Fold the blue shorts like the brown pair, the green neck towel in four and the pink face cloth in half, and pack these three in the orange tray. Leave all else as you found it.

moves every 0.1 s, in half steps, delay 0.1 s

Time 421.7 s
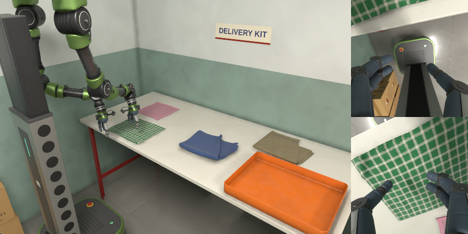C526 R425708656496600506447493585063t500459646i512540647m488540646e395621590 L382708628496600506553507416064t500541646i512460647m488460647e292625633

hold
hold
hold
L500500500
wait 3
B501499501
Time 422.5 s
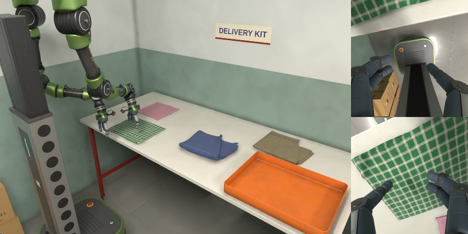C526 R426708656497600506447493584063t500459646i512540647m488540646e395621590 L382708629496600506553507416064t500541646i512460647m488460647e292625633

B506495508
B516486522
B528476539
R508504501500500502500 B538468552
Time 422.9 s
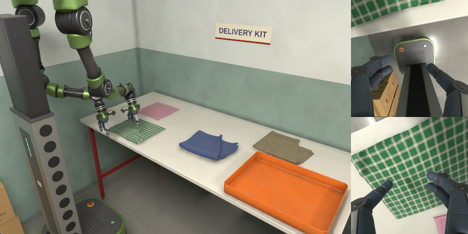C526 R426708659497600506445493583063t500459646i512540647m488540646e398621592 L383708630497600506555507417064t500541646i512460647m488460647e295625633

R512506502 B545463560
B548461563
B546462562
B540466555
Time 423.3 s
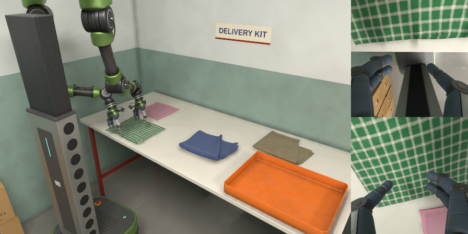C526 R436709677495600505432493573063t500459646i512540647m488540646e418621607 L398708642495600505568507427064t500541646i512460647m488460647e309625630

B532473544
B521483529
B509493513
hold
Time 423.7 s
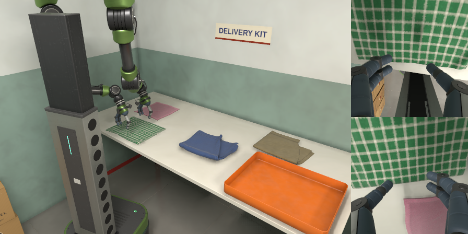C526 R441709693494600504423493564063t500459646i512540647m488540646e432621621 L408708653494600504577507436064t500541646i512460647m488460647e320625629

hold
hold
hold
hold
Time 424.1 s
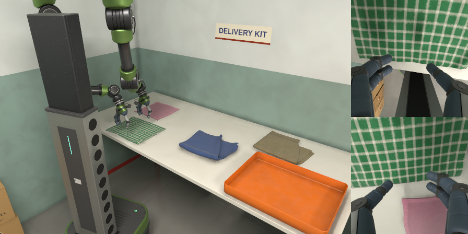C526 R439708693495600505423493563063t500459646i512540647m488540646e432621621 L406708653495600505577507437064t500541646i512460647m488460647e321625629

hold
hold
hold
hold
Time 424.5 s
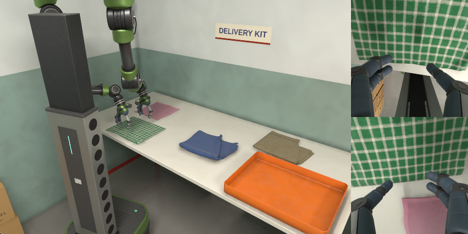C526 R440709694494600504423493563063t500459646i512540647m488540646e432621621 L408708654495600504577507437064t500541646i512460647m488460647e321625630

hold
hold
L500500500
R502502500 L500502500
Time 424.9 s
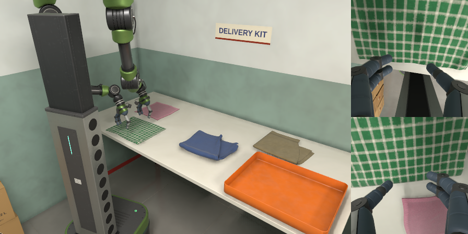C526 R440708693495600504423493563063t500459646i512540647m488540646e432621621 L407708653495600504577507437064t500541646i512460647m488460647e321625629

R500508498 L500508498
R500516498498500498500 L500516498498500498500
R500524498 L500526498
R502534500497500496500 L502534500497500496500
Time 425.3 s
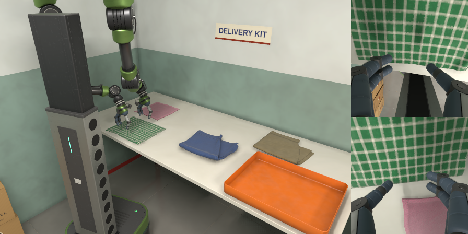C526 R440710693495600504423493563063t500459646i512540647m488540646e432621622 L407709653495600504577506437064t500541646i512460647m488460647e321625630

R504542501497500496500 L502542502497500496500
R506544503495500493500 L504546502495500493500
R504542501 L502544502
R504534499497502496500 L502536500497500496500
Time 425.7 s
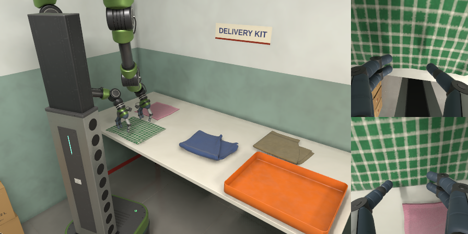C526 R441716694497600502423497563063t500459646i512540647m488540646e431618628 L408716654497600502577503437064t500541646i512460647m488460647e324626630

R502524496 L500526500
R500514498498500498500 L500516498498500498500
hold
L500504498
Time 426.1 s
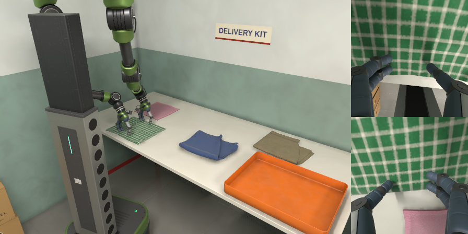C526 R441722694499600500423500564063t500459646i512540647m488540646e431615635 L408721654499600500577500437064t500541646i512460647m488460647e326626631

R501500496
hold
L500498498
hold
